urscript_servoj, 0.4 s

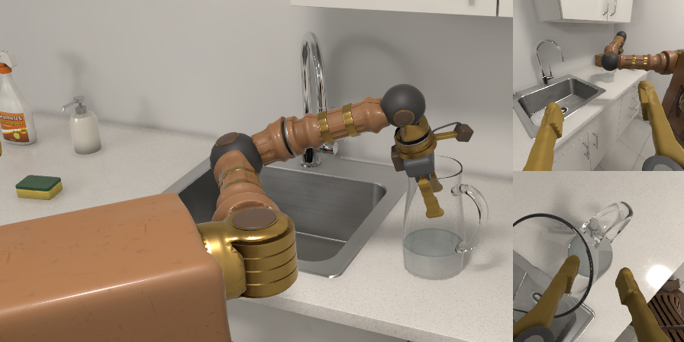R joints 89 5 -107 113 -80 93 2, 271 -629 344, 12 -34 -93, -87 42 -26, 51. L joints 146 43 28 106 41 -59 80, 438 104 513, -5 -99 -10, -97 3 25, 100. Torso joints 426. Camera -903 0 1034, 88 -23 -43, -29 -95 -8
servoj([1.5481, 0.0920, -1.8753, 1.9783, -1.3909, 1.6194, 0.0284]) # right
rq_move(125) # right
servoj([2.5395, 0.7481, 0.4890, 1.8435, 0.7233, -1.0336, 1.3972]) # left
rq_move(0) # left
set_torso([0.426])

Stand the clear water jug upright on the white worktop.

servoj([1.6451, 0.0913, -2.0048, 1.9729, -1.5236, 1.6964, 0.0076]) # right
rq_move(104) # right
servoj([2.5357, 0.7491, 0.4888, 1.8452, 0.7229, -1.0322, 1.3925]) # left
set_torso([0.428])
